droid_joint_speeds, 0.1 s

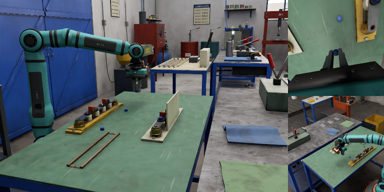R joints -27 -6 108 0 78 -68, 538 243 102, 0 1 -100, -100 -9 0, 17. Base. Camera 1164 -1110 429, -38 89 -24, 92 39 -2

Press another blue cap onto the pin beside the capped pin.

[0.30, -0.34, 0.26, 0.00, 0.08, -0.30, 0.92, 0.000, 0.000, 0.00]
